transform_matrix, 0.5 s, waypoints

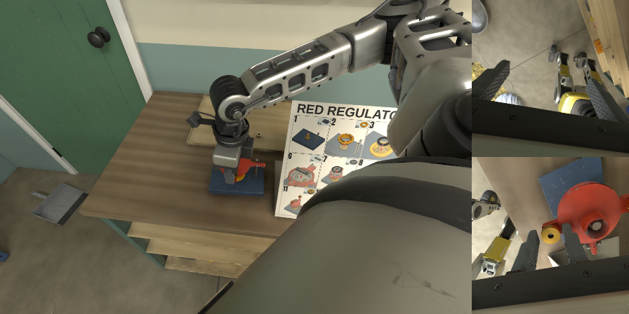R 331 -236 920, 0 0 -100, 60 -80 0, 34. L 292 278 1247, 0 0 -100, 0 -100 0, 110. Base. Head -41 51. Camera 98 -50 1342, 48 -41 -77, -65 -76 0
right matrix: 0.800 0.600 0.000 0.331 0.600 -0.800 0.002 -0.236 0.001 -0.001 -1.000 0.920; gripper: 0.034
left matrix: 1.000 0.000 0.000 0.292 0.000 -1.000 0.000 0.278 0.000 0.000 -1.000 1.247; gripper: 0.110
base: 0.000 0.000 0.000
head: -0.708 0.886

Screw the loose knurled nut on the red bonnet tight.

right matrix: 0.841 0.540 -0.001 0.331 0.540 -0.841 0.002 -0.236 0.000 -0.002 -1.000 0.920; gripper: 0.000
